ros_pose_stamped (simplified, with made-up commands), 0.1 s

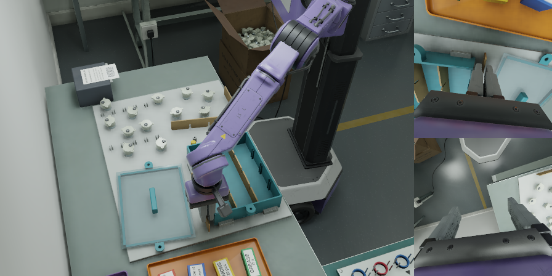R 330 -75 274, 0 0 -100, 0 100 0, 94. L 503 646 53, 0 0 -100, 100 8 0, 8. Base. Camera 646 1285 1036, -15 -67 -73, -98 20 1
right_pose: {position: {x: 0.3302, y: -0.0747, z: 0.2736}, orientation: {x: 0.000, y: -1.000, z: 0.000, w: 0.000}}
right_gripper: {position: 0.0940}
left_pose: {position: {x: 0.5034, y: 0.6463, z: 0.0532}, orientation: {x: -0.679, y: -0.734, z: -0.001, w: 0.000}}
left_gripper: {position: 0.0084}
base: {forward: 0.0000, left: 0.0000, turn_left: 0.000}

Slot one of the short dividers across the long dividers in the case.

right_pose: {position: {x: 0.3300, y: -0.0752, z: 0.2736}, orientation: {x: 0.000, y: -1.000, z: 0.000, w: 0.000}}
left_pose: {position: {x: 0.5033, y: 0.6454, z: 0.0470}, orientation: {x: -0.679, y: -0.734, z: -0.002, w: 0.000}}
left_gripper: {position: 0.0092}
